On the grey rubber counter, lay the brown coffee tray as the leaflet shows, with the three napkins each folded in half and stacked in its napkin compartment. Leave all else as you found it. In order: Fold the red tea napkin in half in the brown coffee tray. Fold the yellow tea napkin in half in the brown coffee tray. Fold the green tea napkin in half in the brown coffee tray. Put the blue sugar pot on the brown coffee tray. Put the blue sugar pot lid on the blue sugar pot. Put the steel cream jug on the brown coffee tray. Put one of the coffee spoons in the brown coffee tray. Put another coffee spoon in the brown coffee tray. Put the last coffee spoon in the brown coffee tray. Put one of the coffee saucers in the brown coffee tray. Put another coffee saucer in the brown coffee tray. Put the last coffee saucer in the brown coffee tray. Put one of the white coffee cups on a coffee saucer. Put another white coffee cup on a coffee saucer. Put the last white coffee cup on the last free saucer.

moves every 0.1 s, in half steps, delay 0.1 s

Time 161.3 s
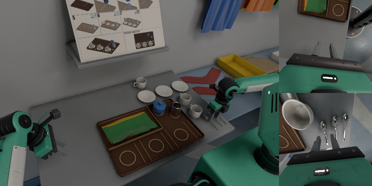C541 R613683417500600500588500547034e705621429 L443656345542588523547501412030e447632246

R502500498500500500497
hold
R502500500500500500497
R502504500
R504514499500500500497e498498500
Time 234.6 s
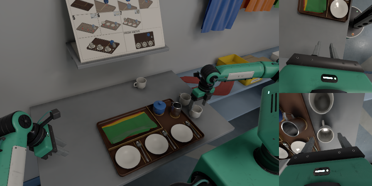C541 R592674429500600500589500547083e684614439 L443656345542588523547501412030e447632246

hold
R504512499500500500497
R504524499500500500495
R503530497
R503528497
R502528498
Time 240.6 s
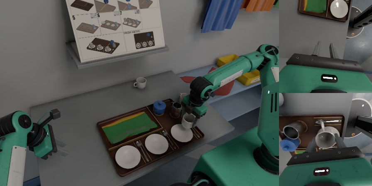C541 R573672400500600500557500418062e654599441 L443656345542588523547501412030e447631246

R474498477498536500500
R475498479500536500500
R472498477500536500500
R472498477500536502500
R470498478500536502500
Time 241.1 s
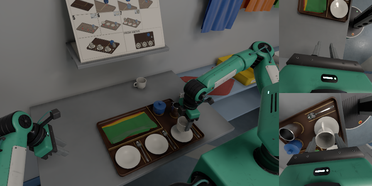C541 R566672395501600500527500404062e643596440 L443656345542588523547501412030e447632246

R471498480500536500500
R470498478500536500500e454482486
R469498478500536500500e456480485
R469496478500536500500
R471498480500536502500
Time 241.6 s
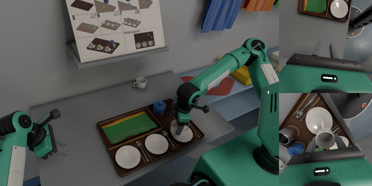C541 R557672389500600500494500400062e632592437 L443656345542588523547501412030e447631246

R471498480500536502500
R471498482500536500500
R471496482500536500500
R473498481500536500500
R474498483500536500500
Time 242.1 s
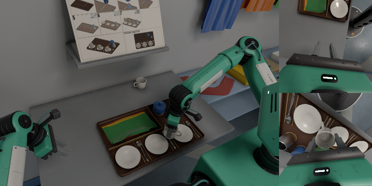C541 R549672384500600500461500408062e622589433 L443656345542588523547501412030e447631246

R476498485500534500500
R476500485500536502500
R478502484500536502500e471488480
R478504484500536500500e471488480
R479506486498536500500e469492480
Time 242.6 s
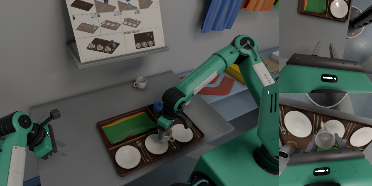C541 R542673380500600500433500425062e614586428 L443656345542588523547501412030e447632246

R479506486498536500500e469494482
R479506488500534502500e472496484
R486506491500528500500e477498487
R490504494500520500500e483500489
hold
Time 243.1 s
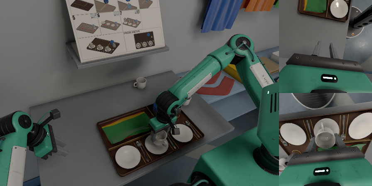C541 R536675377500600500414500449062e607584424 L443656345542588523547501412030e447631246

R502498498
hold
hold
R502502500
R502508500
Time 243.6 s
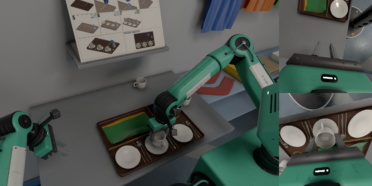C541 R535675377500600500412500453062e606583423 L443656345542588523547501412030e447632247

R502512500
R504514499
R504516499
R502516498
R502512498
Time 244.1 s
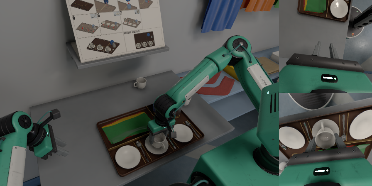C541 R535680377500600500412500453062e605585423 L443656345542588523547501412030e447632247

R502508500
hold
hold
R502504502500502500500
hold
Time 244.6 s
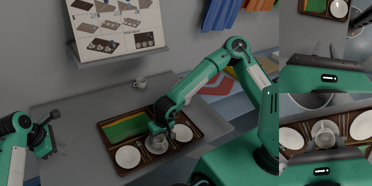C541 R535680377500600500412500453062e604586423 L443656345542588523547501412030e447632247

hold
R502506500500500500510
R502504500
hold
R504498499
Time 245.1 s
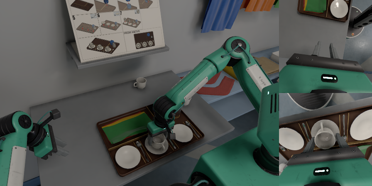C541 R535681377500600500411500454072e604586423 L443656345542588523547501412030e447632247

R504496499500500500508
hold
R502496500
hold
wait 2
R502484500
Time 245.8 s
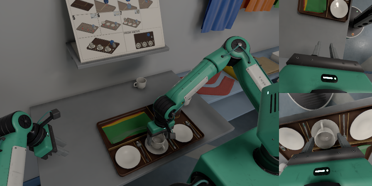C541 R535681377501600500411500454080e604586423 L443656345542588523547501412030e447632247

R502470500
R502458500
R504454499
R507458505500498500500
R513466513
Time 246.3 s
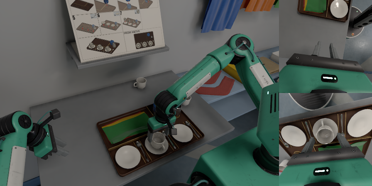C541 R535673377500600500411500454080e607583423 L443656345542588523547501412030e447632247

R530472541500498500500
R547476565500498500500
R561482581500496500500
R564488586
R560494583500496500500
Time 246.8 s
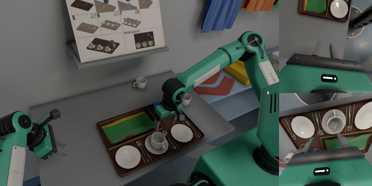C541 R543666389500600500413500451080e622582428 L443656345542588523547501412030e447632247

R554498578502496500500e575512522
R552500576502496500500e569512517
R552498576502496500500e569514515
R552500578500496500500e569520515
R552500578500496500500
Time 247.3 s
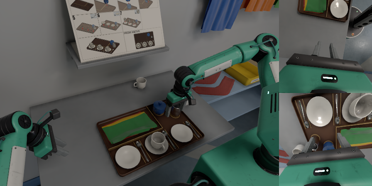C541 R557666410500600500415500448080e643585435 L443656345542588523547501412030e447632246

R550500579502496500500
R550500577502496500500
R548502575500496500500
R547502573500496500500
R544502570
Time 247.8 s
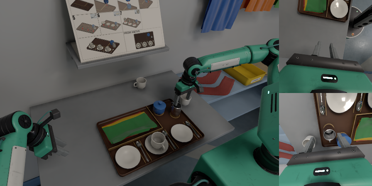C541 R570666431500600500417500445080e660591437 L443656345542588523547501412030e447631246

R542502567502498500500e534512498
R539508565
R537514564
R527524549
R516528527
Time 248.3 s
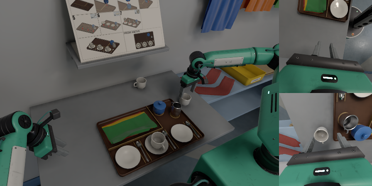C541 R580668449500600500418500443080e671596437 L443656345542588523547501412030e447631246

R506526509
R504520501
R504512499
hold
hold
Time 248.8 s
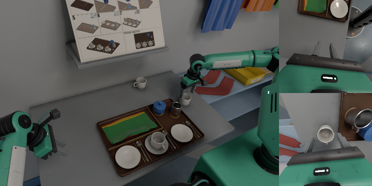C541 R582674452500600500418500443080e672600438 L443656345542588523547501412030e447631246

hold
R500510498500506500497
R498522498500512500496
R500530500500510500500
R502528500
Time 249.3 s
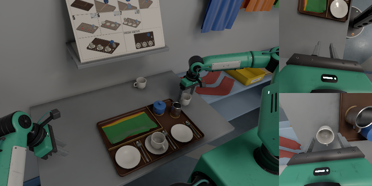C541 R581678452500600500415500448080e671601439 L443656345542588523547501412030e447631246

R504528499
R502526500e491506504
R502516500
hold
hold
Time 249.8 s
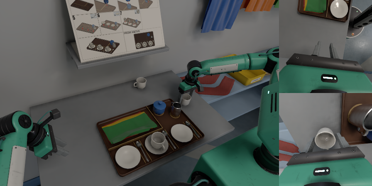C541 R581684452500600500414500448076e669603440 L443656345542588523547501412030e447631246

hold
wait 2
R502498500500500500496
hold
hold
R502498500500500500497
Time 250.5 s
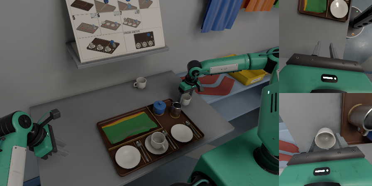C541 R581684452500600500414500448072e670603440 L443656345542588523547501412030e447631246

hold
R502498500500500500496
hold
hold
R502500498500500500496
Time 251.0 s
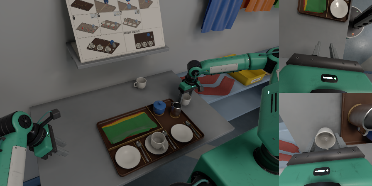C541 R581684453500600500414500448065e669603440 L443656345542588523547501412030e447631246

hold
R502500498500500502496
hold
R502500500
hold
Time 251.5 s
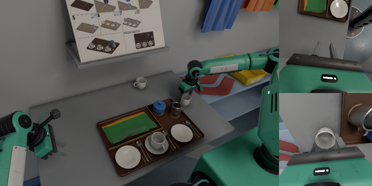C541 R581683452500600500414500448062e670603440 L443656345542588523547501412030e447631246

R502500500500500500500
hold
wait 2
R504488499
R503476497
R503466495500498500500
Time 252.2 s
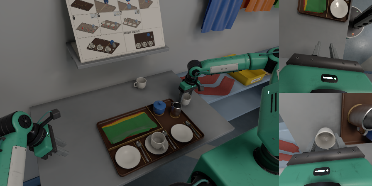C541 R581682452500600500414500448062e670602440 L443656345542588523547501412030e447631246

R505466495500494500500
R508474492500482500500
R512482489500470500500
R513486485500464500500
R515488482500464500500
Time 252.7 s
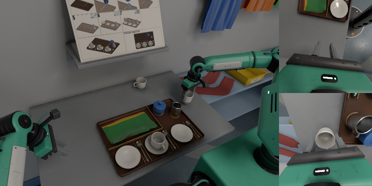C541 R583676450500600500424500435062e672601438 L443656345542588523547501412030e447631246

R518490480500464500500
R519490477500464500500
R517492476500462500500e515498495
R517494474498462500500e513498495
R515494474498464500500
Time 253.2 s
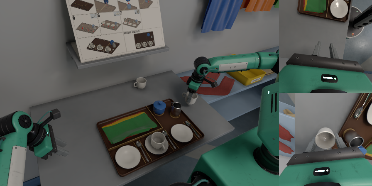C541 R587674445500600500450500414062e677601437 L443656345542588523547501412030e447632246

R515494474500464500500
R513496475500464500500
R508496474500464500500
R506496474500464500500
R506496474500462500500
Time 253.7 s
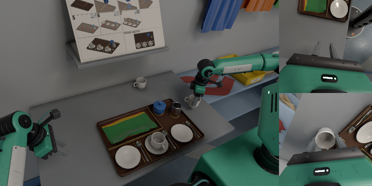C541 R589673438500600500481500402062e681602436 L443656345542588523547501412030e447631246

R508498472500462500500
R508498472500464500500e500496498
R506496470498464500500
R504494470498464500500
R504496470500462500500
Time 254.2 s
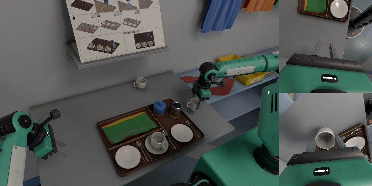C541 R591673431500600500515500401062e682602436 L443656345542588523547501412030e447631246

R504498472500462502500
R504498472500464500500
R504498470500464500500
R502498471500464500500
R502498473498464500500e496496501
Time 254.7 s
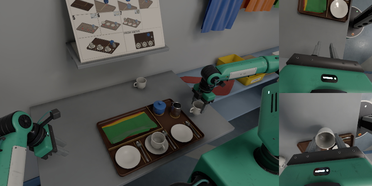C541 R591672424500600500548500412062e682603436 L443656345542588523547501412030e447631246

R502498473498462500500
R498498472500462500500
R493498471500464500500
R489498470500464502500
R485498469500464502500
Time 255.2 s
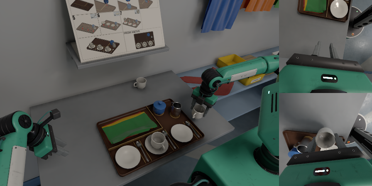C541 R590672416500600500574500433062e679602437 L443656345542588523547501412030e447631246

R482498467500462500500
R478498468500462500500e463492508
R477498468500464500500e459492507
R477498468500464500500e459494507
R477498468498462500500e459498507
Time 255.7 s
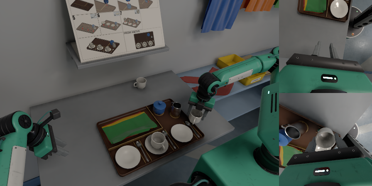C541 R584672408500600500592500462062e671601439 L443656345542588523547501412030e447631246

R475498471498464502500
R475498471500464502500
R475498473500464500500
R478498476500462500500
R479500480500462500500
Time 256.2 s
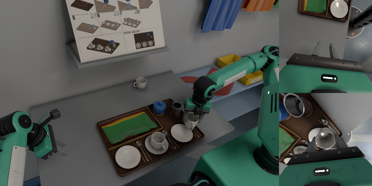C541 R577672401500600500600500495062e660601441 L443656345542588523547501412030e447632246

R479502480500464502500
R480504482500464502500e466502504
R482506482500464500500e466504504
R482508482500464500500e466506504
R482510484500464500500e468510503
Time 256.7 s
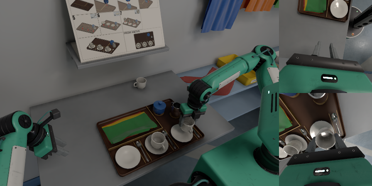C541 R571674396500600500596500528062e651602442 L443656345542588523547501412030e447631246

R485506489500470502500
R490504492500480502500
R497500497500490500500
hold
hold
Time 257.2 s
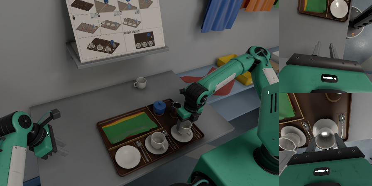C541 R568675394500600500588500547062e645603442 L443656345542588523547501412030e447632246

R502502498
R502506498
R502510500
R502512500
R504514499
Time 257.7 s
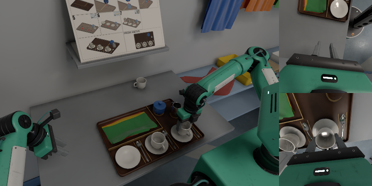C541 R568677394500600500588500547062e645604443 L443656345542588523547501412030e447632246

R504514499
R502512500
R502508498
hold
hold
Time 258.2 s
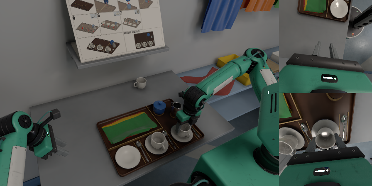C541 R568680394500600500588500547062e644606443 L443656345542588523547501412030e447632246

hold
R504500499500500500510
hold
hold
R502498500
R502498500500500500508
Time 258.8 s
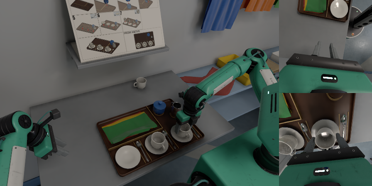C541 R568681394500600500588500547072e644606443 L443656345542588523547501412030e447632246

hold
R502498500
hold
hold
R502498500
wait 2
R502484500
R502470500
